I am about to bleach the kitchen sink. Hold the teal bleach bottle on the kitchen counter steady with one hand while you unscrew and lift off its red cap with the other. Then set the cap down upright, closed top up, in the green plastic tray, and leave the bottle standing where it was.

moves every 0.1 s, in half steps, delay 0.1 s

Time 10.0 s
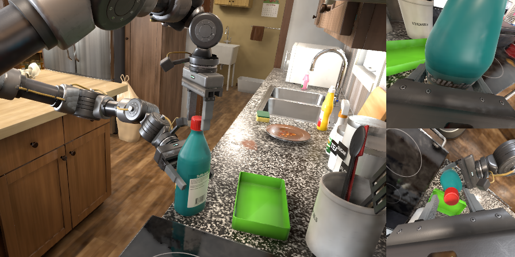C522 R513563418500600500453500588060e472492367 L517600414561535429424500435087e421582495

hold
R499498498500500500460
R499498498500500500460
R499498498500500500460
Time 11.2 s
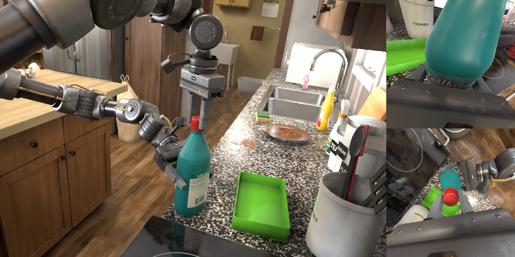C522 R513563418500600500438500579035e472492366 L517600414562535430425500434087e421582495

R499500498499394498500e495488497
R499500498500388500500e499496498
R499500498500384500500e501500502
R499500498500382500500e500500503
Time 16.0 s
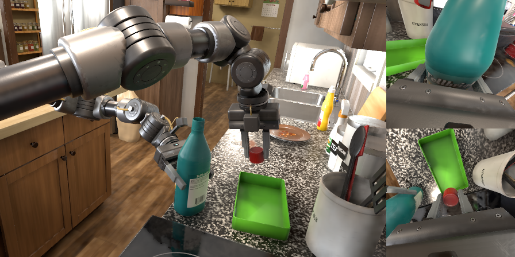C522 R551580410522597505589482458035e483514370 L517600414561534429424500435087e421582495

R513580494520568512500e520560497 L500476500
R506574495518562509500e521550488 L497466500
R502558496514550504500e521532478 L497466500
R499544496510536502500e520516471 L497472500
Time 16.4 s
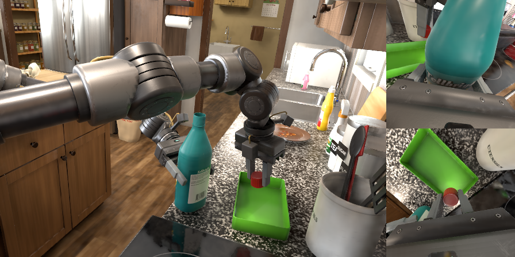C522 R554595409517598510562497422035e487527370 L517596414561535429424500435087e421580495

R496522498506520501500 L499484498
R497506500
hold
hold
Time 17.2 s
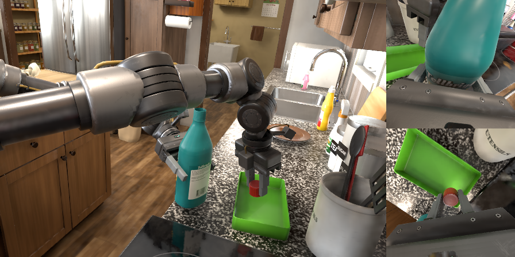C522 R554601409518598511552500415035e490529366 L518594415561534429424500435087e422579496

R505570506 L527496553
R505576506 L538496572
R505566506 L543498586
R503550503 L547496593
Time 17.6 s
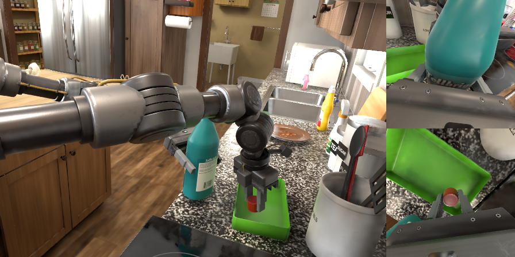C522 R555614410517598511552500415035e490538368 L524594426561534428424500435087e422575497

R501536502500500500509 L548496595
R503524500 L544498587
R504516502 L539504574
L526518551
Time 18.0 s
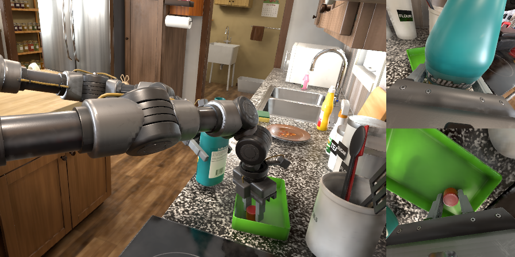C522 R556621410517598511552500415036e488545370 L533595444561534428424500435087e426568497

R501506502 L515528529
R500504500 L506528511500498500500
L503520503
L500508500
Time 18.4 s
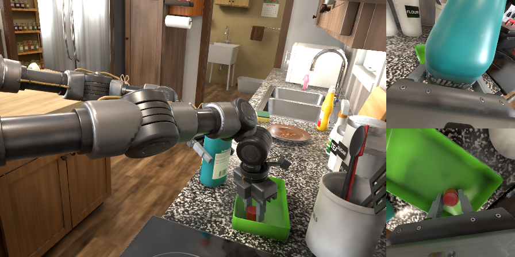C522 R556622410517598511552500415036e488546372 L536600449561534429424500435087e429567493

hold
hold
R499502498500500500512 L499502498500500500523
hold
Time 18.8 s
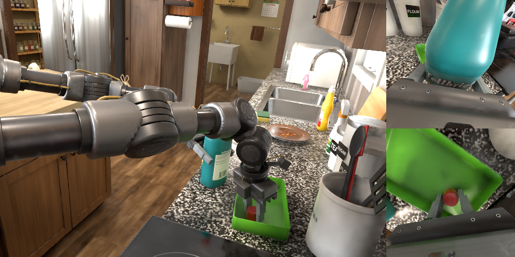C522 R556621410518598511552500415035e488546372 L536600449562534429425500434087e429567493

hold
hold
hold
hold
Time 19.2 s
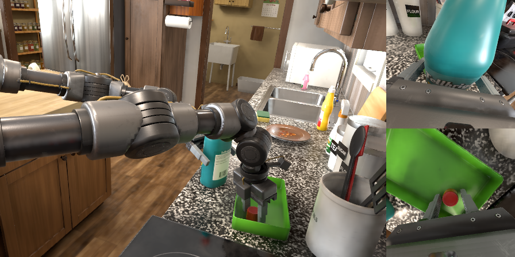C522 R556622410518598511552500415047e488547371 L536600449562534429424500434110e429568493

R500494500 L495498504
R500486500 L490496510
R500468500 L479490525
R498446501 L464482542
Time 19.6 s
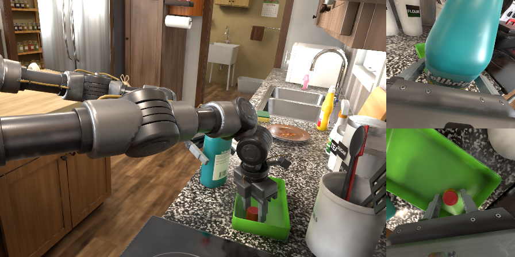C522 R556620410517598511552500415047e488546371 L535600450562534429424500434110e428568494

R496426501502500499500e505448491 L449472558
R490418500503500495500e517436466 L437468571
R486424498505500491500e534430427 L438468570
R484430500510500484500e548440390 L448474557
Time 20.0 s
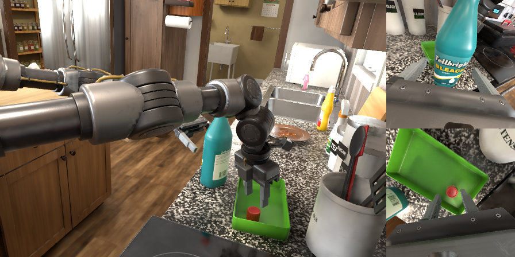C522 R555607411520597512552500414047e489537369 L525595462562534429425500434110e419567505

R486436501514500479500e544456383 L460478543
R485432504517500473500 L471482531
R479434506517500473500 L479488525
R478446508514500479500 L487494516
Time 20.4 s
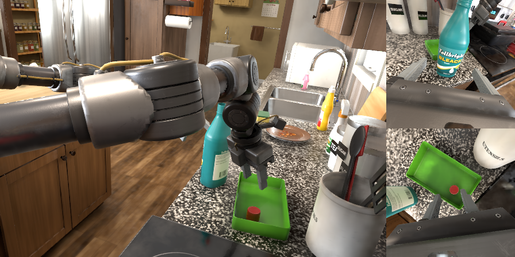C522 R552594411535592521552500414047e497527347 L517591470562534429425500434110e410565513

R483464504512500486500 L493498508
R491482502
R498494501503498497500
R500500500
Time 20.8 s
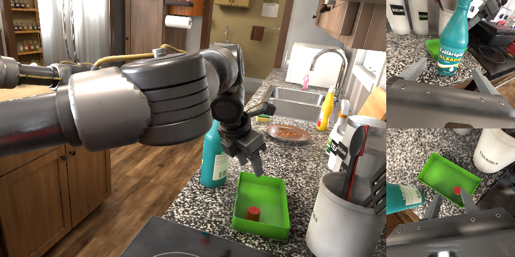C522 R549587412543587526552500414047e499523337 L516590472562534429425500434110e409565514

L498500501
hold
hold
R500500500
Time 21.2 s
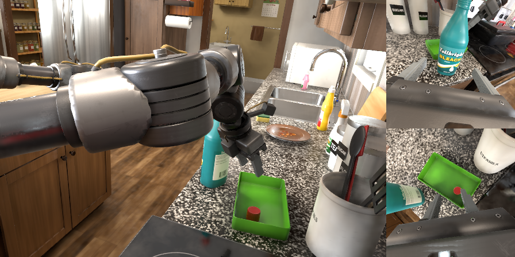C522 R549587412543586527552500415047e499523337 L516590472562534429424500434110e409564514

R503502500
hold
L500500500
hold
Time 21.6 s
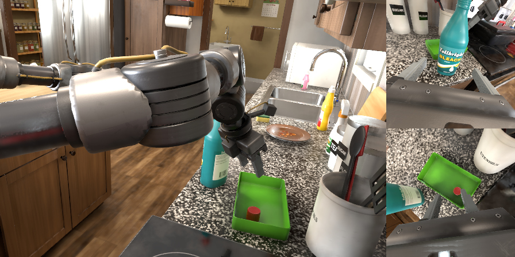C522 R550587412543586527552500415047e499524337 L516591472562534429424500434110e409564514

hold
hold
hold
hold
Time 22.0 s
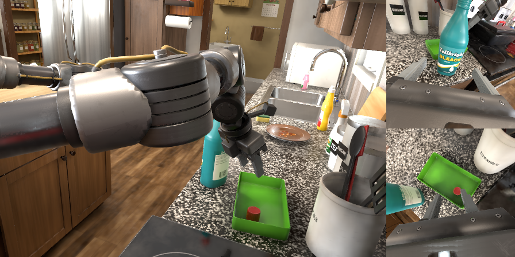C522 R550587412543586527552500415047e499524337 L516591472562534429424500434110e409564514

hold
hold
hold
hold
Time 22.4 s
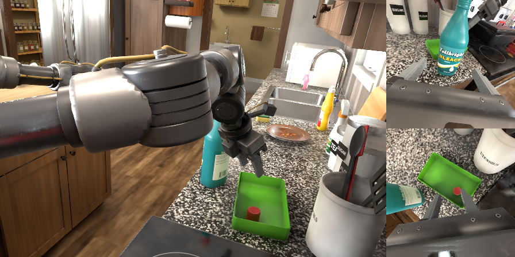C522 R550587412543586527552500415047e499524337 L516591472562534429424500434110e409564514

done
